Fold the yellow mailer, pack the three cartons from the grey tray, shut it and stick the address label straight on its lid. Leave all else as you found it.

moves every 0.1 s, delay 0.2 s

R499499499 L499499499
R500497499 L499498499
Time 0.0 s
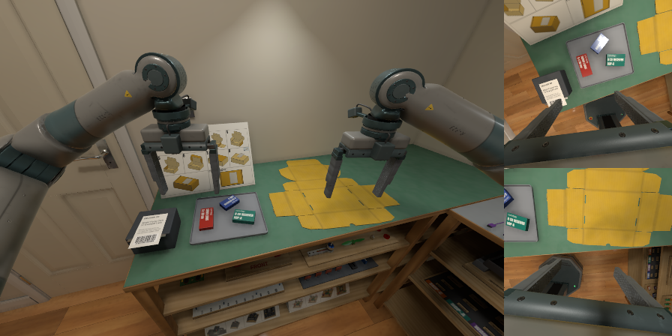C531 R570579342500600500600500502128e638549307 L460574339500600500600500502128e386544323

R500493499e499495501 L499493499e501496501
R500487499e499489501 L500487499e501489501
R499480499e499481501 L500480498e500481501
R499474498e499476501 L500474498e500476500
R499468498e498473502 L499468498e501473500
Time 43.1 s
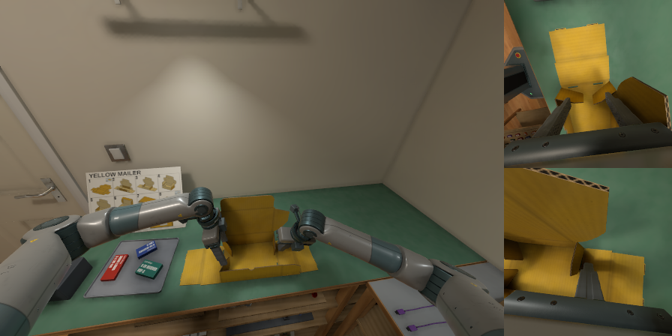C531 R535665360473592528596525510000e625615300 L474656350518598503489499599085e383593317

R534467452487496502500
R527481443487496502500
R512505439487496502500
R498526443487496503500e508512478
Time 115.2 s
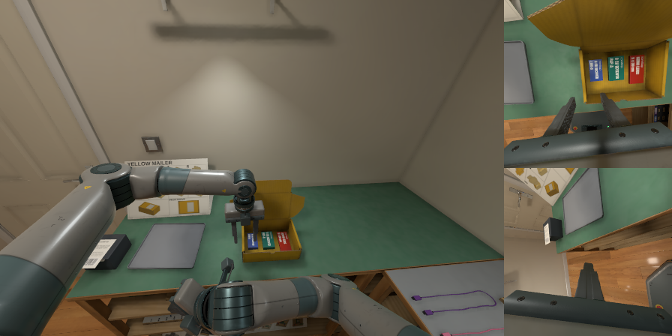C531 R446645302432569524565572477000e560641304 L495645355500600500599500512061e411566333

B489511505
hold
hold
hold
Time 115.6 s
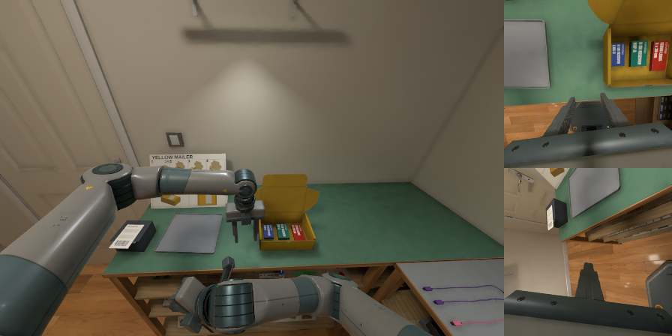C531 R447645304432569525565572477000e564641307 L496646356500600500599500512061e415567337

hold
R498499495
L499498497
hold
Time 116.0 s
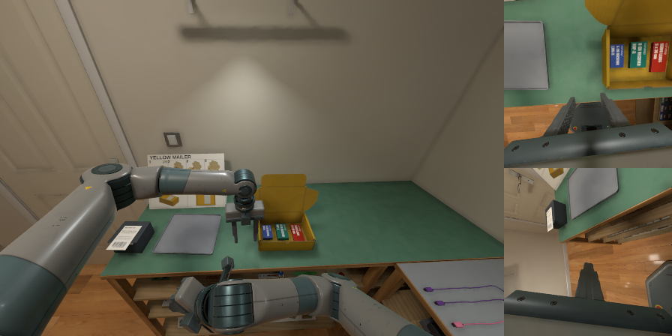C531 R446645302432569524565572476000e561641305 L494646355500600500599500512061e413566335

hold
hold
hold
hold
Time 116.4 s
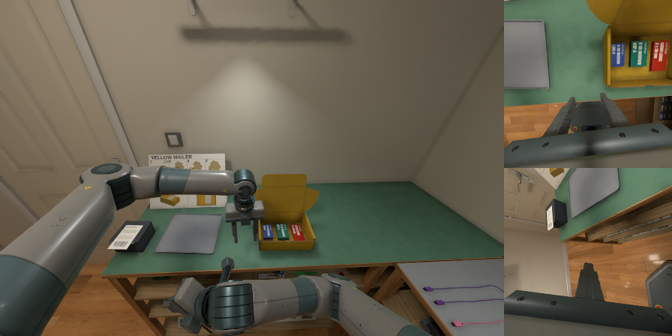C531 R446645302432569524565572476000e562641305 L494646355500600500599500512061e413566335

R523493514493506497514 L501490508500494500503
R547487530486512494509 L503482517500487500496
R565481543482516492500 L505475525500482500500
R569480545482516491500 L506474527500480500496
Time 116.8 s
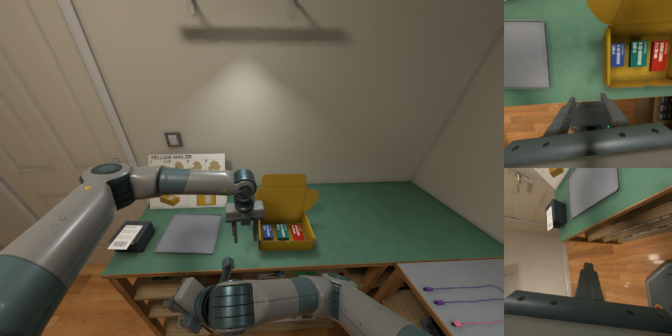C531 R449644305434571524566570472014e565639307 L495644356500600500599500515064e414565336

R568480545484515491500e541472519 L505474527500480500500
R566480544486514491505 L503474527500480500500
R566479544487514492500e546465517 L502474527500480500500
R567478545488515492503e553454520 L502474527500479500496
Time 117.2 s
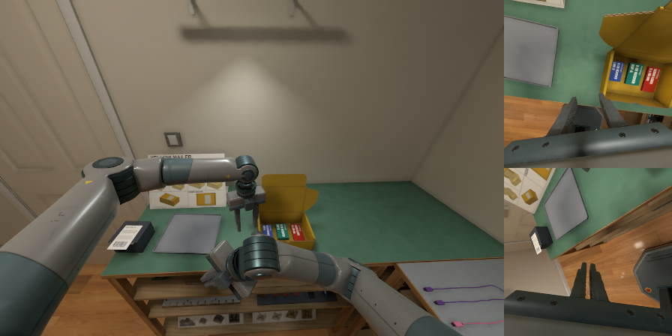C531 R472638320445582519564555447008e579630313 L496636365500600500593500538054e417560336

R567478545488515492500e553452517 L502476528500479500500
R566478545489514492500e555445514 L503477528500479500500
R565478544490514492500e548448509 L502479528500479500500
R564477544491514492505e544451505 L501479528501479500497
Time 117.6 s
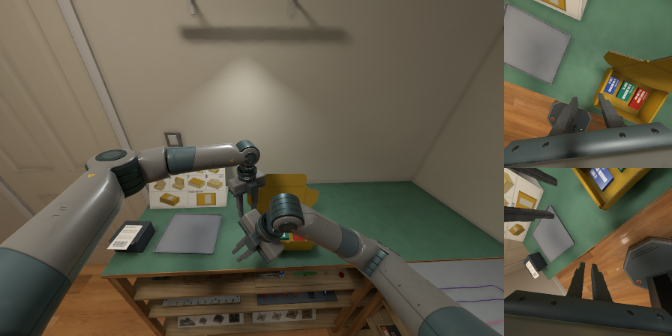C531 R494631335456589515558541429016e597614319 L497627375500600499581500559050e422556337

R564477545491514492500e541449503 L502481528501479500507
R565477546491515491503e536452502 L501483528501479501500
R565478547492515491500e533448501 L501485527500479501500
R565480547492515491500e525453501 L501486526500479501500
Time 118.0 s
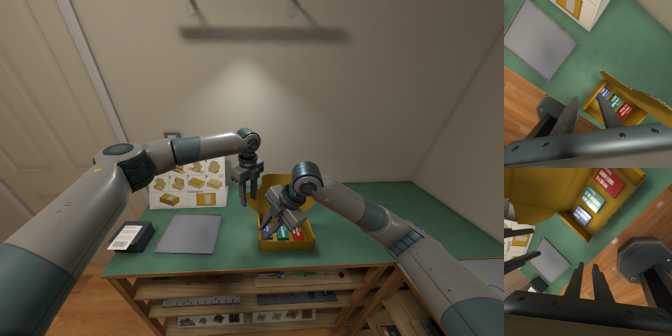C531 R516624351467594511549527417024e612597321 L497621385500600499564501577047e428553338

R563481548493515491500e521451501 L501487524500479500500
R562483548493516491506e514456502 L501490521501479500497
R561484550494516490500e508454504 L500492518501479500507
R561487552494517489504e500458507 L499494517501480500500
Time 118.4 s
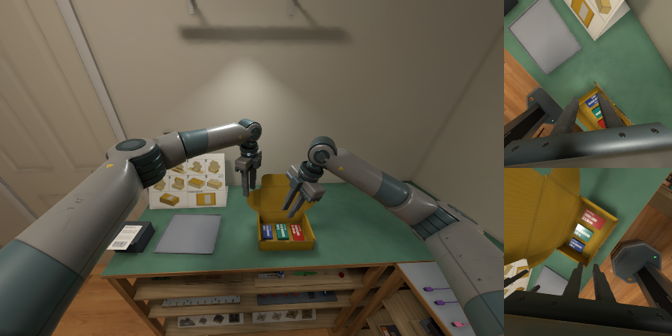C531 R538617367478597506535513407030e620581320 L498617394500600498543502590045e435551338

R559491554495517489500 L499496513500480500500
R556496556496516489505e483469514 L499499510500480500497
R550502555497514490500e476475517 L500501506500480501507
R543507551498512491500e470481520 L499502505501482501500
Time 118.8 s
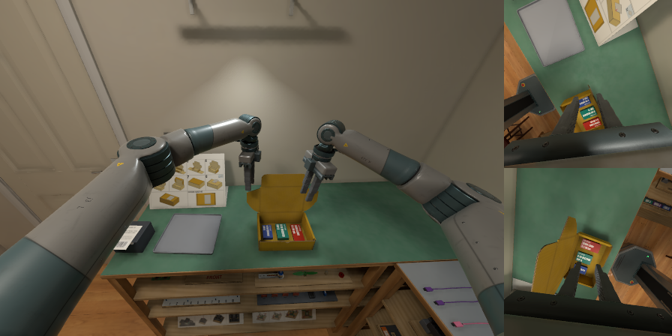C531 R559613386490599501517503401039e619568323 L498615400500600498519502598044e441550338

R530508538499509493500 L499502503501487500500
R518506524 L499500501501492500500
R507502510501502497500
R501500503501501498504
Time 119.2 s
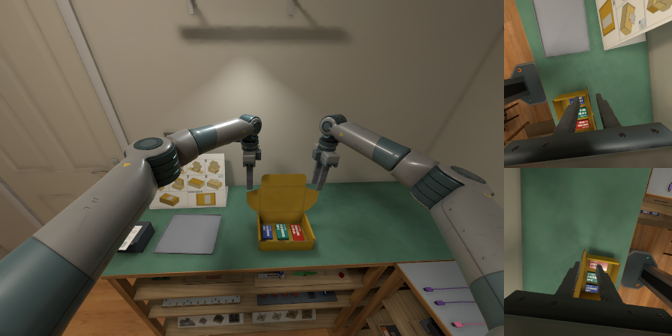C531 R573615402498600497503497400039e611562328 L498616402500600498500502600041e442550338

L499499497500500500500
R498499499501500499497
hold
hold
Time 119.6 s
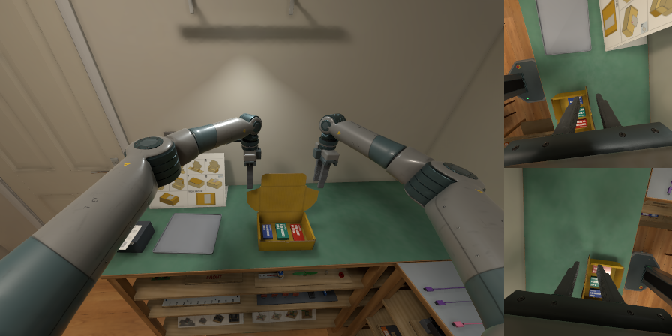C531 R575616404500600498502498400043e610562328 L498615402500600498498502600041e443550338

hold
hold
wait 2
R498498499 L498499498
R497498499
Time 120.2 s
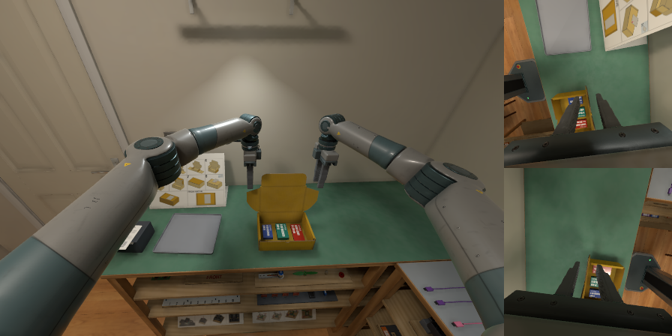C531 R575616404500600498502498400040e610562328 L498616402500600498498502600041e443550338

hold
L498498498
hold
R499499498
hold
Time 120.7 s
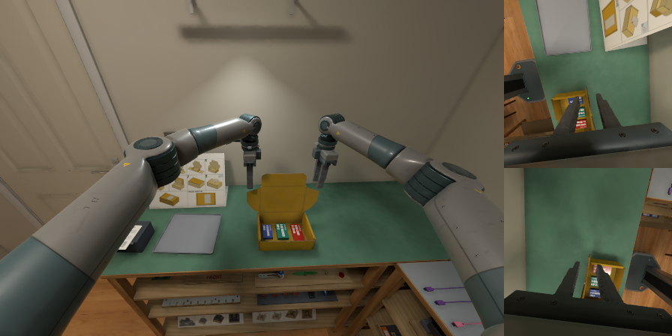C531 R574616404500600498502498400040e610562328 L498615402500600498498502600041e442550338

R500510497500500500496 L499511497500499500496
R501530496 L500531496500497500500
R501542496 L500543496
R500540497 L500539497500498500500
R499525498500500501486 L499526498500499500486
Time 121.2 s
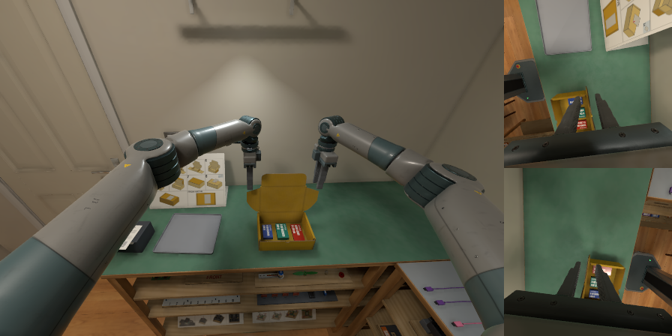C531 R575621403500600498502498400036e611566328 L498621402500600498496502600037e442555338

R499511498
hold
hold
R499499498500500500478 L499499498500500499478
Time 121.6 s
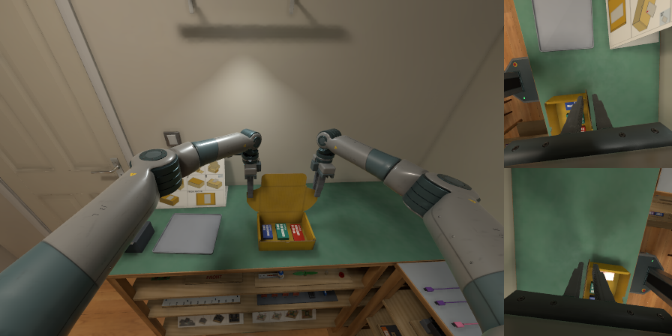C531 R575630403500600498502498400022e612570327 L498630401500600498495502600023e441558338

hold
hold
hold
R498500495501509499500 L500500495501491500500
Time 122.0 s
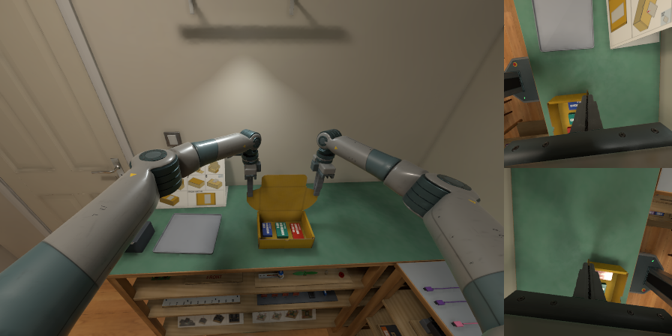C531 R575630403500600498502498400002e612570327 L498630401500600498495502600002e442559339

R498500488501524499500 L501499488501476500500
R495499480501540499500 L504499480501461500500
R492499473500551499500 L507499474500450500500
R489500470501556499500 L511499471501446500500
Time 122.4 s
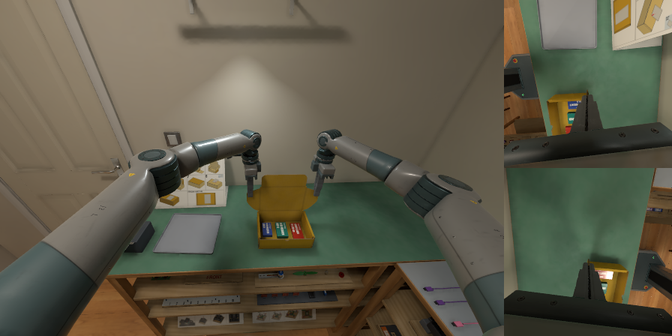C531 R575630401500600498487498401002e615571325 L499630399500600498480502598002e439558338

R485500469502557500500 L514500470503445499500
R483502471505555501500 L516502472506446499500
R481504473509553502500 L518504474509448497500
R481506475511551504500 L518506476512451496500
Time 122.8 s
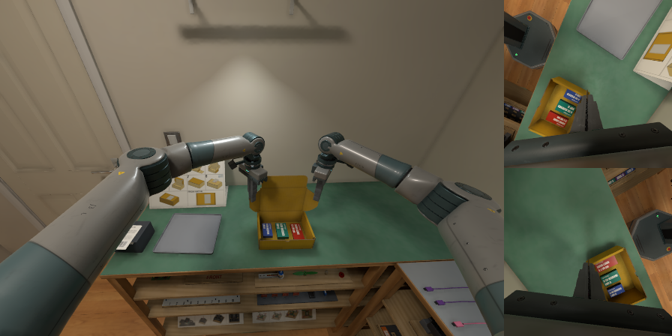C531 R571630392500600502430501428002e621574320 L502630390500600501426499568002e433556338

R481509476513547506500 L518509477515454494500
R481512477516543508500 L517512478517458492500
R485518477521534509500 L513518478522467492500e495511500
R490524476526524509500 L509524477527477492500e496518501
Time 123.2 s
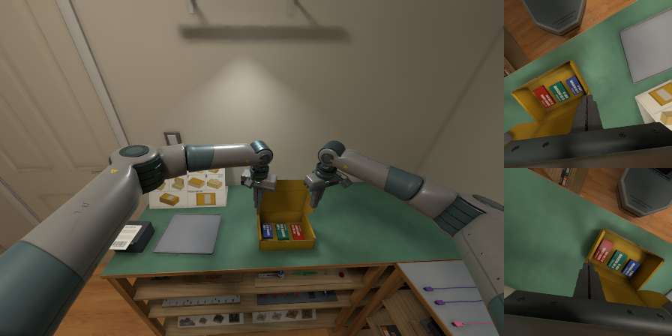C531 R565632384500598518402503480002e628579314 L508632383499599517401497516002e431555338

R494529477529513507500 L505529477531488495500
R498531479530505504500 L502531479531495497500
R500526484524498499500 L499527484525502501500
R503518489515493494514 L496519490515507505500
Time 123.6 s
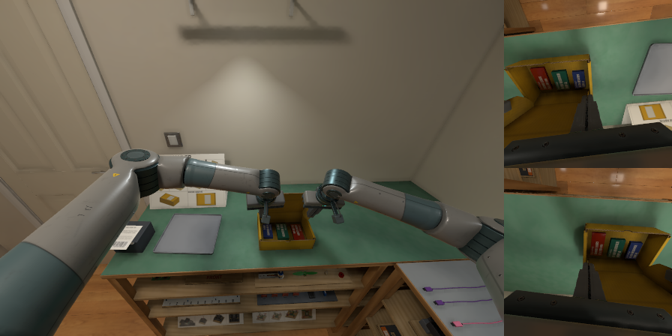C531 R562640378499586550400495506002e638591302 L512640377499587550401504490002e431562339

R504510494506492493512 L495511495506508506500
R502503498501494494500
R501491491
R501477480
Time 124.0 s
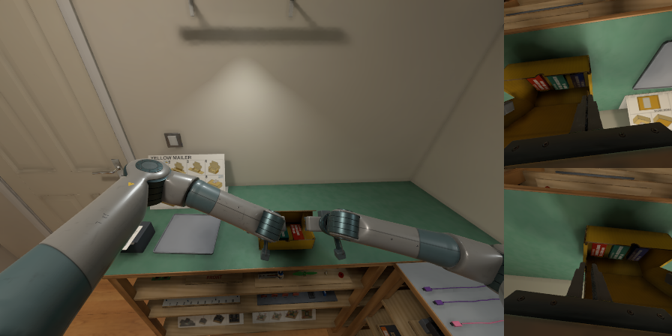C531 R563647374499575566400499499014e641595295 L511646374499574567400501497002e433565339

R512472476500499499500
R527475481500499499504
R532475496495491495500
R526466512489479489510
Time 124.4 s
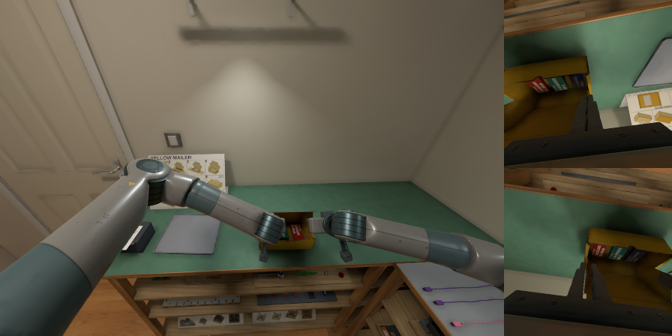C531 R565640369499575566400501497014e646591291 L511646374499574567400500498002e434565339

R511458523485468485500
R498456526484462484514
R485460523485459486500
R476464521486458487521
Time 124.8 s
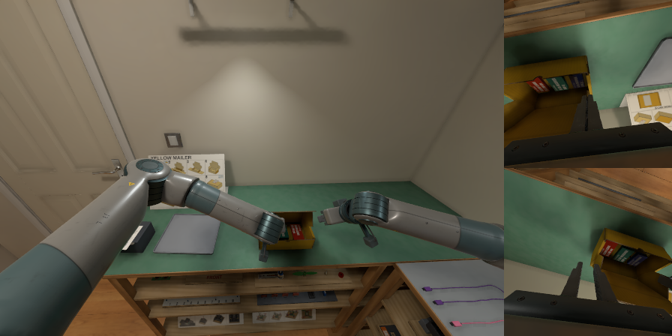C531 R573629373494583556405512472040e648578292 L511646374499574567400500498002e433565339

R466471518486457489500e469476544
R457477516487457491521
R451486513488456493500
R446494510489456496514
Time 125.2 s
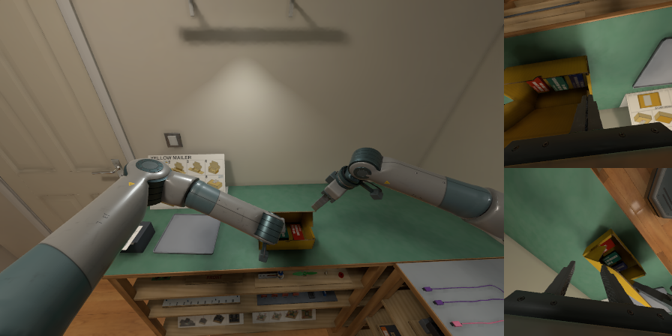C531 R565618380485592535432516428077e639569306 L511645374499574567400500498002e433565339

R445503507491458498500
R446508505492461501503
R457509503494469501500
R470506502496479501500
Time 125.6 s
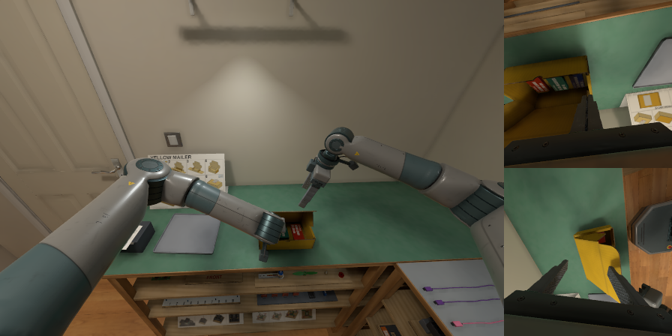C531 R548616384477597512476507403100e623567321 L511645373499574567400500498002e433565339

R485503500499489501500
hold
R498500499
R499499499500500500500
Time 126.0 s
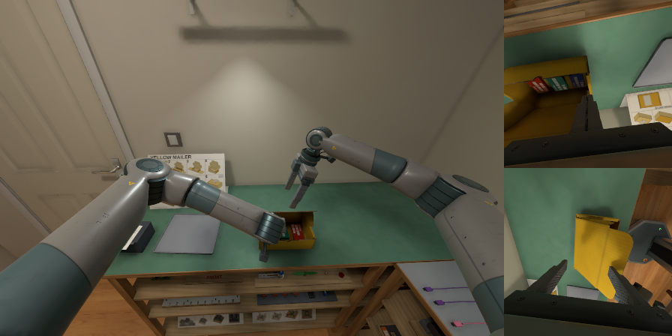C531 R538619384474597501501502400100e616569325 L511645373499574567400500498002e434565338

hold
hold
L499499499500500500500
hold
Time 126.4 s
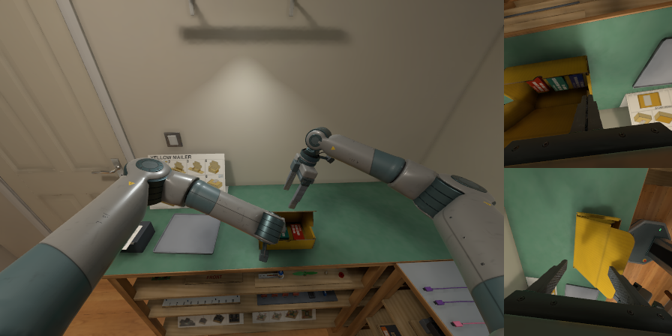C531 R538619384474596501501502400100e616569325 L511645373499574567400500498002e434565339

hold
hold
hold
hold
R499499499
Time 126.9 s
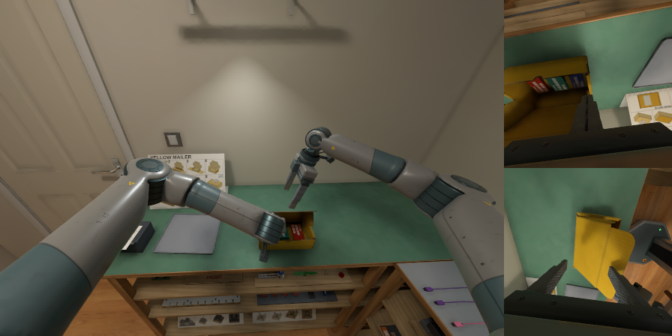C531 R538619384474596501501502400100e616569325 L511645373499574567400500498002e434565338

hold
L499499499500500500515
L499499498500500500511
hold
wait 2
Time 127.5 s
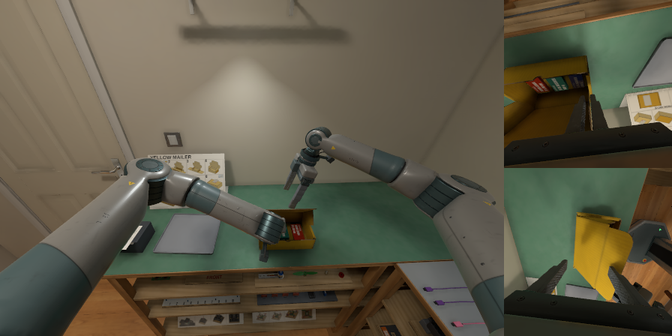C531 R538618384474596501501502400100e616568325 L511645373498574567400500498013e434565338

L499506491502501500500
L499514483506501500500
L498519481507501500500
L497518487
L496513495
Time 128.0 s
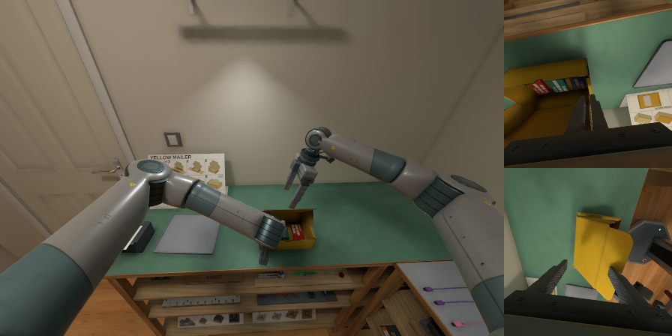C531 R538618384474597501501502400100e616568325 L511648370499572570400500499013e435569338

L495508498501500500487
L495504499
L495503499
L497505499
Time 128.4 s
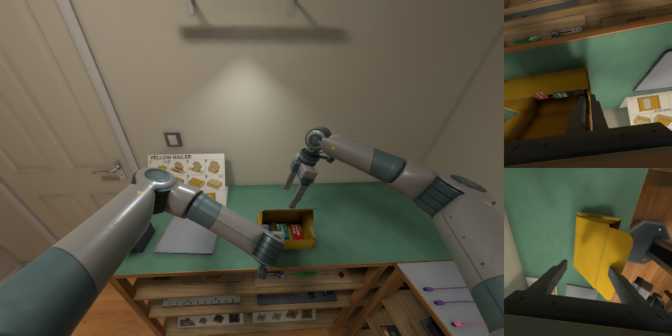C531 R538619384474596501501502400100e616568325 L510652368499569572400500499000e435572338

L498509499e500503500
L499510499
L499510498
hold
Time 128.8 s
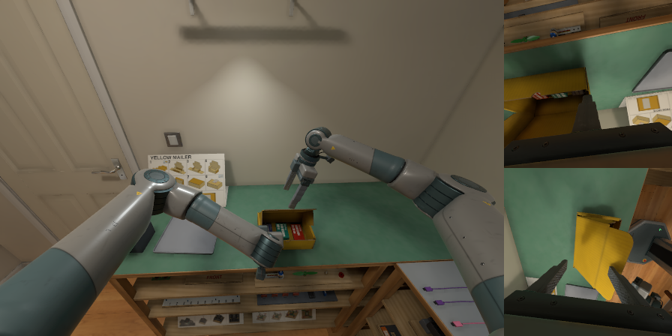C531 R538618385474596502501502400100e616569326 L509653369499568573400500499000e435572338

hold
R499500501
R499500502499499499500
R499501501
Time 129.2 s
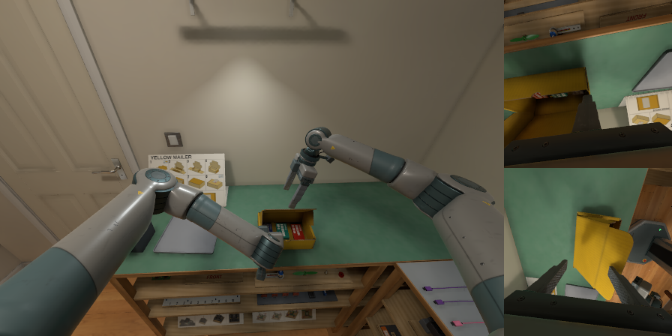C531 R538618385474596501501502400100e616569326 L510652369499568574400500499000e435572339

R499503497500500500500
R500509485504501500500
R501516474507502500500
R501523468510502500500
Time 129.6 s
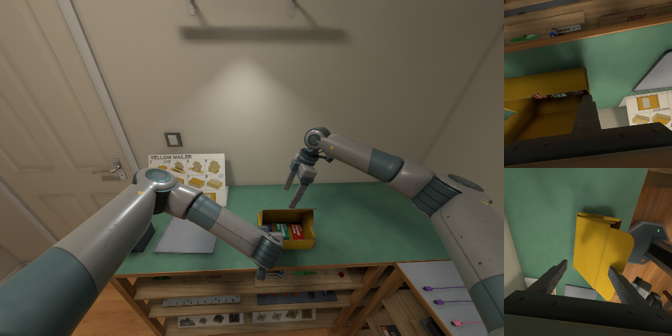C531 R538619384474597502501502400100e616569325 L510652369499568574400501499000e435572339

R501528470510503500500 L498510498
R501529478509502500500
R500530488507502500500
R500528496506501500500
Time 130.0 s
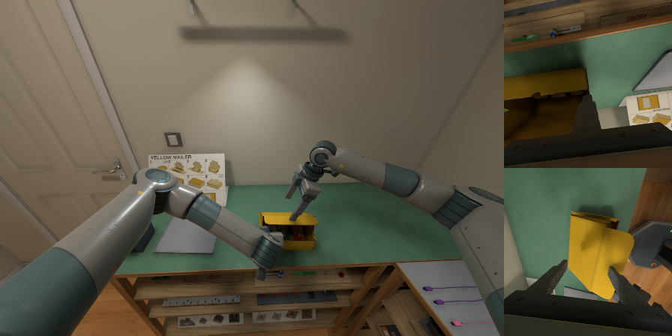C531 R539627375474596514498514401099e625574319 L510652369500568574400501499000e435572339

R500527502506501500493
R500525506507502500500
R499522510507501500474 L497509500
R498520511500498500500 L497504498
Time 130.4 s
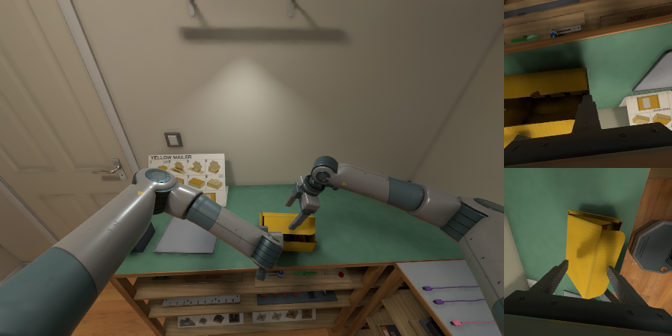C531 R539636375474594522496521402092e628579316 L510652369500568574400501499000e435572339

R496517511493494499500 L496499496497500499500
R496512507492494499500 L494498497498507492500
R497506504 L491499499499514486500
R498501500499498500500 L490502499500514486500
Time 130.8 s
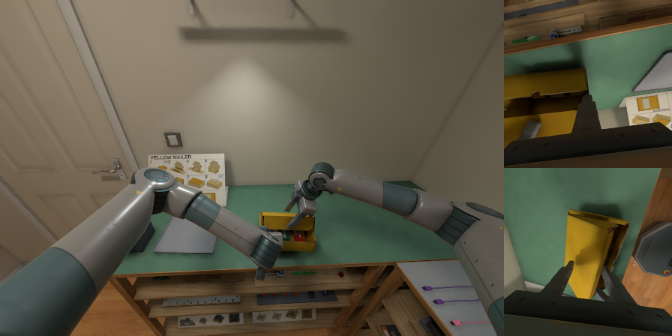C531 R538642377474595516500517401069e625582317 L509652368502569572400503500000e432572338

R499499498500499500497 L493505497
R499499499500500500509 L499508497
R501501499500500500500 L501510498e499506499
L500510498e501503500
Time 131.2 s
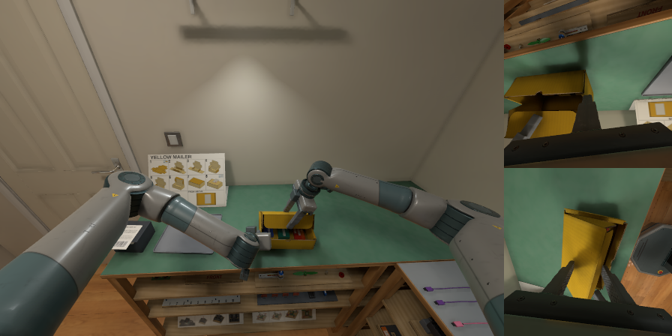C531 R539642377474595515502516401069e626582317 L507653368519567572402515513000e419574336

R500501500
hold
hold
hold
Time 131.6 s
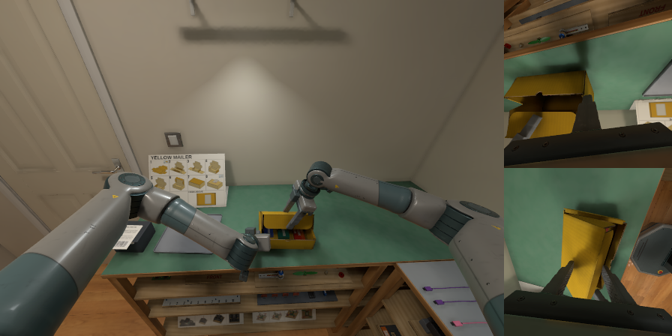C531 R538642377474595515502516401069e625582318 L507654368520566573402515513000e419574336

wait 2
R501505500502502500500
R501510500504504500497
R501514498508504500500
R501516495511503500500
R500515494512501501500
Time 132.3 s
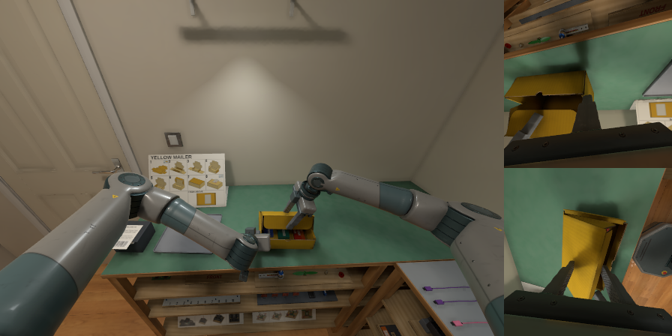C531 R539644378474594521499521402067e626583316 L507654368520566573402515513000e419574336

R500514494509500501500
R500511494501500500500
R500509493492500499503e495498505
R500508491485500499500e489494511
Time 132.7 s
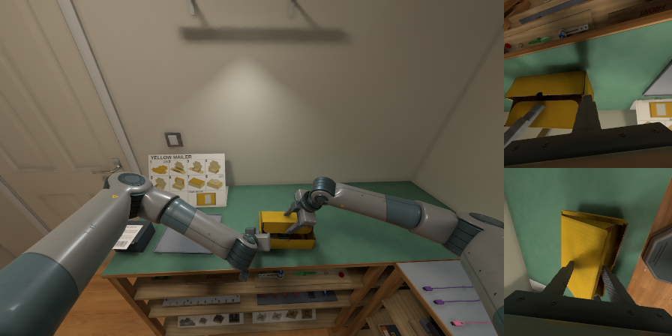C531 R538648376473591532498533405067e630587312 L507654368520566573402515513000e419574337

R500507490481500499507 L499507499497501501500
R500508488478501499500 L499501502497503501500
R500508487477501499512 L498494504498504501500
R499508488478500500500 L492485502499504501500
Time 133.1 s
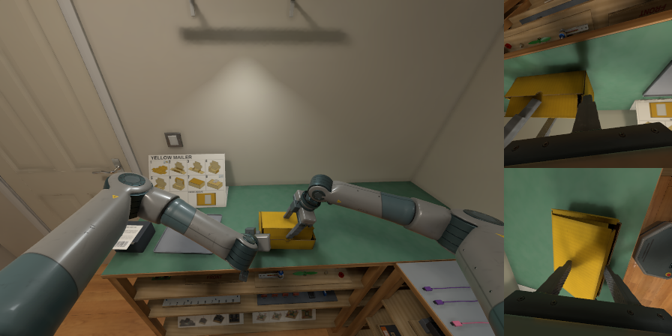C531 R539651373474595515498515401079e626585316 L507654368520567572402515514000e418574336

R499509490481500500505 L486479496499501502500
R499510493485500500500 L480473486500493508500e508474504
R499510495488500500500 L479473479500485515500
L485480482501486514500
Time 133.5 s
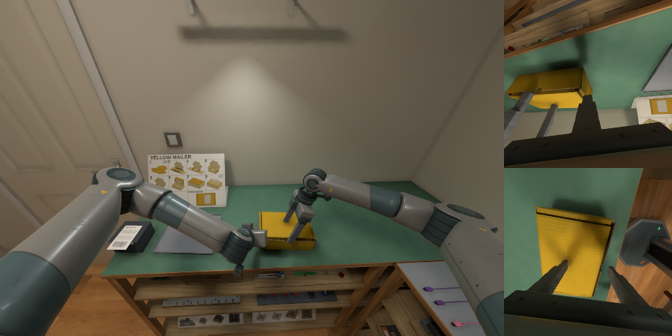C531 R539653369474596493498493400097e621586318 L503648367519568570402513514000e415568335

L492489490500491509500
R499509496496500500500 L496497497500496504500
R499509496496500500505
hold
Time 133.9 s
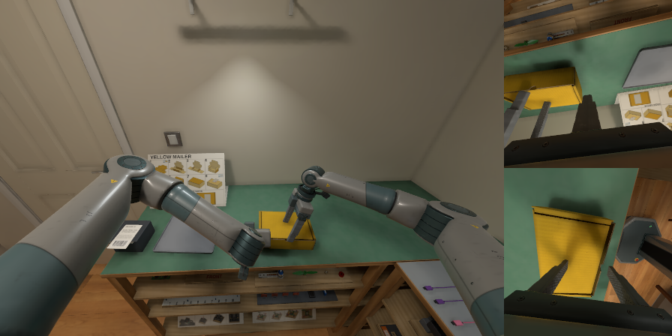C531 R538652370474596490498489401097e619585321 L499642363502569572400501502000e423562338

hold
R499509497496500500497
L500500500
hold
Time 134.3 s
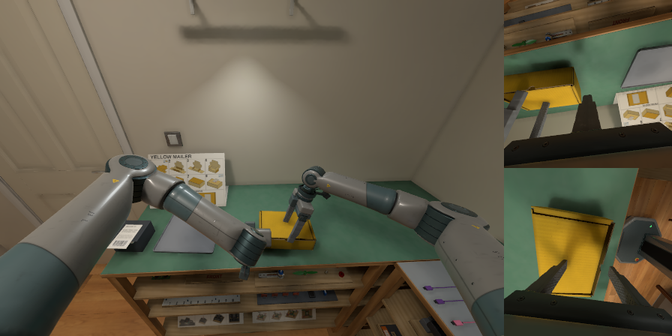C531 R539652371473596490498490401098e620585320 L499642363501569572400500502000e424562338

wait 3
L500500501
hold
L500500501
hold
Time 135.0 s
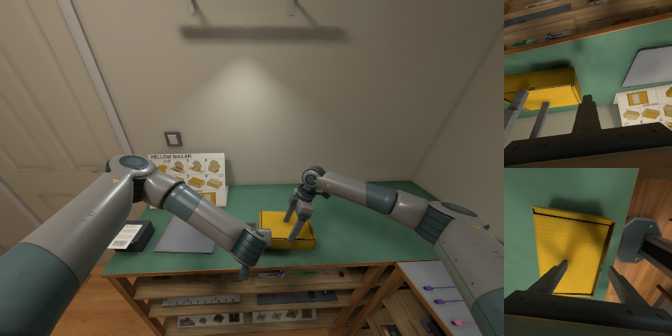C531 R539652371473596490498490401098e620585320 L500642364501569572400500502000e425562338

hold
R499491496 L497487512
R500475498495502499484 L491477521500501501514
R502471508492513497500 L468479518500505505507e465474492
R505475520490527495476 L444491504500510510494e447474487
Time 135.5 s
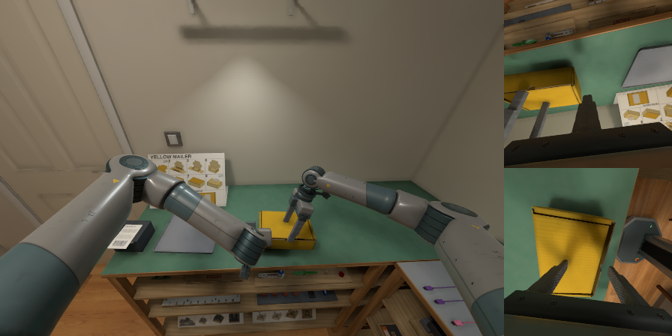C531 R539651370474596489498488401098e619584320 L499640365501569572400500502001e423559338

R507486527487536493500 L426502493500513513500e436478481
R507490531487540493484 L421507490500515515504e432483476
R508494532487540492500 L422510488500515515500e430491471
R510494533488540491483 L423509487500515516500e421509462
